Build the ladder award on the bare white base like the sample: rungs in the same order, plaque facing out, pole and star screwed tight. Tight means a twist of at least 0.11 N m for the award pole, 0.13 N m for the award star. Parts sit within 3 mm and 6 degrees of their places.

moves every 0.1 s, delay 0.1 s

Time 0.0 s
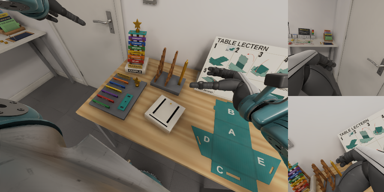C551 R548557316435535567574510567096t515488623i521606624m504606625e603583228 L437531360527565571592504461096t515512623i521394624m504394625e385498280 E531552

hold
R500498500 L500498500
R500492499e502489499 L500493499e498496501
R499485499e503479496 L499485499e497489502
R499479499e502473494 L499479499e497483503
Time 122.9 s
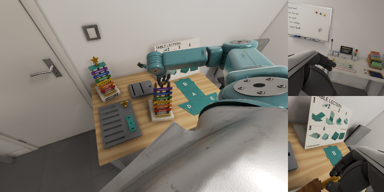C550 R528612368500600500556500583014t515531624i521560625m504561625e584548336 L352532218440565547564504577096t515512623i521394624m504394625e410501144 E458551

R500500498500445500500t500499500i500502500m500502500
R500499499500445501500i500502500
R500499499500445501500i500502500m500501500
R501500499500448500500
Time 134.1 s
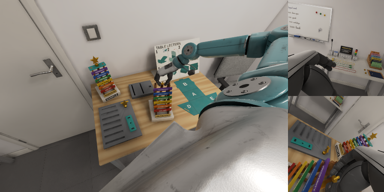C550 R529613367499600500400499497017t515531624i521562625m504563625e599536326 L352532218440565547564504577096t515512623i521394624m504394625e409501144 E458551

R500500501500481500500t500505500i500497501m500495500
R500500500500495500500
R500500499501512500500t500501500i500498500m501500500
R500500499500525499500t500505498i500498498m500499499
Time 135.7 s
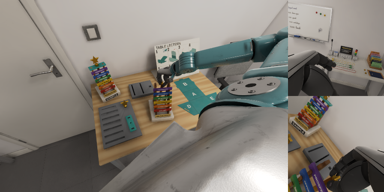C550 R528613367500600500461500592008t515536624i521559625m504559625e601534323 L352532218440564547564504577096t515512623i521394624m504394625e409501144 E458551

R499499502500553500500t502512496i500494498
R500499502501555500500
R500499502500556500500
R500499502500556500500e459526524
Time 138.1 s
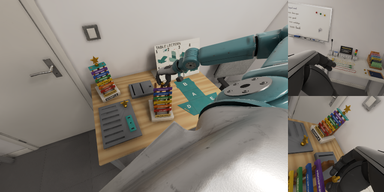C550 R529613367500600500416500555015t515531624i522562625m504563625e603529321 L352532218440564547564504577096t515512623i521394624m504394625e410501144 E458551

R500500501500474500500i500501500
R500500500500474500500
R500500499500473500500
R500500499500472500500
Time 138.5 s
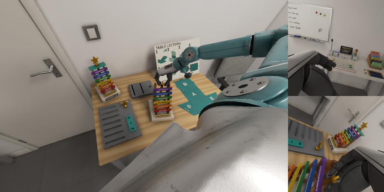C550 R529613367500600500402500520017t515531624i522562625m504563625e601533323 L352532218440565547564504577096t515512623i521394624m504394625e409501144 E458551

R500499499500470500500
R500499500500470500500t500502500m500498500
R500500500500479500500t500505500i499497500m500495500
R500500500500493500500
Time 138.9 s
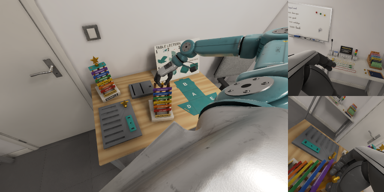C550 R529612367500600500402500481014t515532624i521562625m504561625e598538327 L352532218440565547564504577096t515512623i521394624m504394625e410501144 E458551

R500500500500511500500i500497500
R500501500500525500500i500501500m500500499
R500501500500529500500t501507498i500498499m500498499
R500500500500528500500t502512496i499494498m500496498
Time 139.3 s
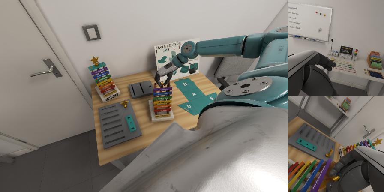C550 R529613367500600500400500509010t514534624i521560625m504560625e600534325 L352532218440564547564504577096t515512623i521394624m504394625e409501144 E458551

R499500500500527500500t502513495i500492497m500495498
R499500500500527500500t502512496m500495498
R499499500500526500500
R499499499500525500500i499493498
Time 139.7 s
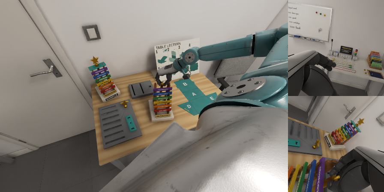C550 R529613367501600500411501546008t515536624i522559624m504558625e602529322 L352532218440565547564504577096t515512623i521394624m504394625e409501144 E458551

R499499500500525501500
R499499500500525501500e503507497
R499500500500527500500
R499500501500535500500
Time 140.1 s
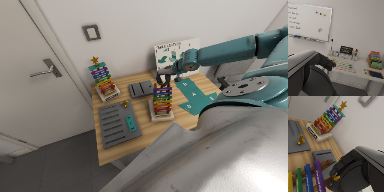C550 R528612367500600500434500575008t514536624i521559625m504559625e603530321 L352532218440565547564504577096t515512623i521394624m504394625e410500144 E458551

R499499501500543500500
R498499502500549500500
R499499502500553500500
R499499502500556500500e468531527
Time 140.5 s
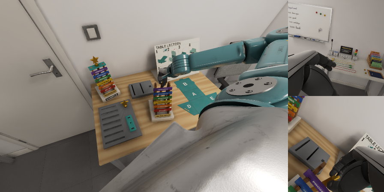C550 R528612367499600500496500600008t514536624i521559624m504558625e597539328 L352532218440564547564504577096t515512623i521394624m504394625e410500144 E458551

R500499502500556499500
R500499502500556498500
R500499502500555499500
R501499502500548499500
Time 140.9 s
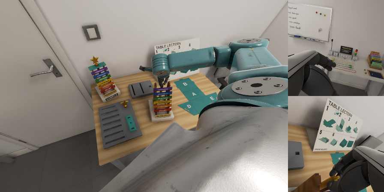C550 R528613368499600501570501571008t514535624i521558624m504558625e581551338 L352532218440565547564504577096t515512623i521394624m504394625e410500144 E458551

R501499501499539499500e473509511
R501499501499525499500t504513496m501496499
hold
hold
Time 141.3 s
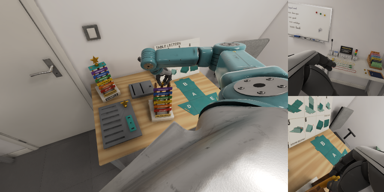C550 R528612368499600501592500540008t514535624i521558624m504558625e574554341 L352532218440565547564504577096t515512623i521394624m504394625e410500144 E458551

hold
Rt503511496i500495498m500497498
R500499501500499500500t501505498i500498499m500499499
R500499500500487500500t500499500i500501500m500501500
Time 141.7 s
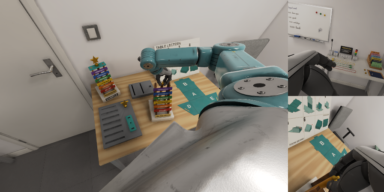C550 R528612368499600501591500541009t515535624i521559624m504558625e574554341 L352532218440565547564504577096t515512623i521394624m504394625e410500144 E458551

R500499500499472499500t500499500m500501500
R500499500499459499500t500498500i500502500m500502500
R500500499500450500500t500498500i500503500m500502500
R501500498500446500500i500501500m500502500
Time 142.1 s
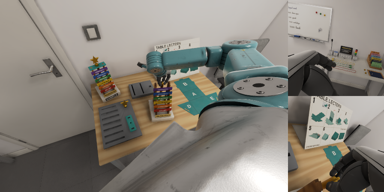C550 R528612368500600501556500583014t515532624i521561624m504561625e585549336 L352532218440565547564504577096t515512623i521394624m504394625e410501144 E458551

R501500498500445500500
R501501498499444500500i500499500
R501501498499445500500
R501500498500449500500t500499500i500501500m500501500
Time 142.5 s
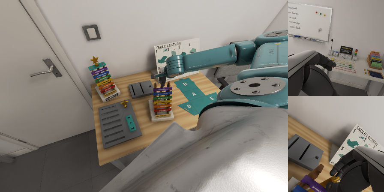C550 R528612367500600500478500598015t515531624i521561624m504562625e599537325 L352532218440564547564504577096t515512623i521394624m504394625e410501144 E458551

R502500499500452500500i500502501
R501500500499459501500m500501500
R501500501500468501500
R501500501500474501500e498490501
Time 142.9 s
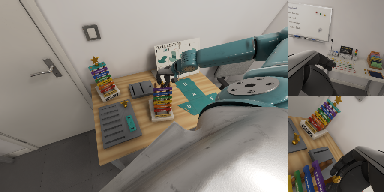C550 R528612367500600500427500568017t515531624i521563625m504563625e603531321 L352532218440564547564504577096t515512623i521394624m504394625e410501144 E458551

R501500501500476500500
R501500501500476500500
R501500500500474500500
R501500500500473500500
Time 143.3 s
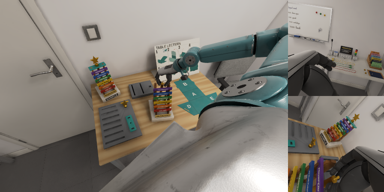C550 R529613367500600500407500538017t515531624i521563625m504563625e602530322 L352532218440565547564504577096t515512623i521394624m504394625e410501144 E458551

R500500500500473500500
R499500499500472500500
R499500499500470500500
R500499500500470500500t501502500i500497500m500498500
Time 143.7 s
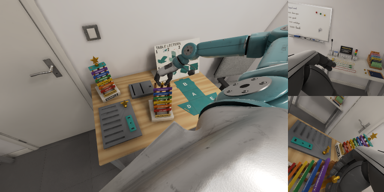C550 R529613367500600500400500497017t515531624i521563625m504563625e599536326 L352532218440565547564504577096t515512623i521394624m504394625e410501144 E458551

R501500500500481500500t501504500i500495500m500495500
R500500500500495500500t500504500
R500500500500513500500t500501500i500499500m501500500
R500500500500526500500t500505498i500496498m500500499
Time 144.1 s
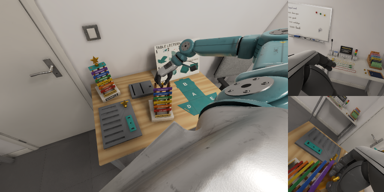C550 R529612367500600500401500488011t515533624i521559626m504559625e598537327 L352532218440565547564504577096t515512623i521394624m504394625e410501144 E458551

R500500500500529500500t501510497i499493498m500498499
R500500500500528500500t502512496i499492497m500496498
R500500500500527500500
R500500501500527500500t502512496i499492497m500495498
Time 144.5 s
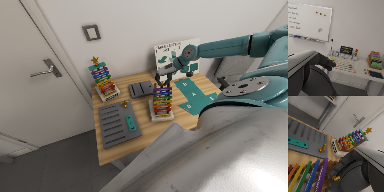C550 R529613367500600500404500529008t515536623i521558625m504560625e602531323 L352532218440565547564504577096t515512623i521394624m504394625e410501144 E458551

R499500501500526500500
R499500500500525500500
R500500500500524500500i500492497e504501496
R500500501500524500500
